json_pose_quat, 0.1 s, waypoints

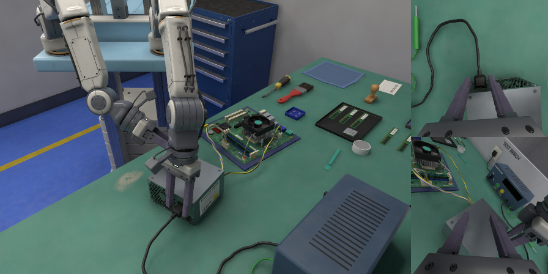R 707 262 978, 19 82 -53, 91 6 42, 46. L 843 258 923, 17 -11 -98, -58 -81 -1, 40. Camera 1314 335 1491, -80 -2 -60, -2 100 -1
{"right": {"position": [0.707, 0.262, 0.978], "rotation": [0.192, -0.523, -0.703, -0.442], "gripper": 0.046}, "left": {"position": [0.843, 0.258, 0.923], "rotation": [0.025, 0.947, -0.304, 0.096], "gripper": 0.040}}

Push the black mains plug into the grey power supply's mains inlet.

{"right": {"position": [0.663, 0.222, 1.008], "rotation": [0.192, -0.522, -0.702, -0.445], "gripper": 0.060}, "left": {"position": [0.843, 0.258, 0.973], "rotation": [0.028, 0.948, -0.303, 0.094], "gripper": 0.048}}
